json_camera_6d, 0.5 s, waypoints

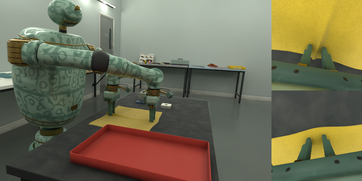R 84 141 994, -3 98 19, -27 17 -95, 28. L -130 119 1061, -5 98 20, -29 18 -94, 25. Base. Camera 347, 4 -98 -20
{"right": {"position": [0.084, 0.141, 0.994], "rotation": [0.961, 0.081, -0.264, -0.274, 0.173, -0.946], "gripper": 0.028}, "left": {"position": [-0.130, 0.119, 1.061], "rotation": [0.955, 0.102, -0.279, -0.293, 0.178, -0.939], "gripper": 0.025}, "base": [0.000, 0.000, 0.000]}

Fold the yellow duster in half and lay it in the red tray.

{"right": {"position": [0.084, 0.146, 0.992], "rotation": [0.962, 0.079, -0.262, -0.272, 0.164, -0.948], "gripper": 0.007}, "left": {"position": [-0.130, 0.123, 1.062], "rotation": [0.957, 0.104, -0.270, -0.285, 0.180, -0.942], "gripper": 0.008}, "base": [0.000, 0.000, -0.001]}
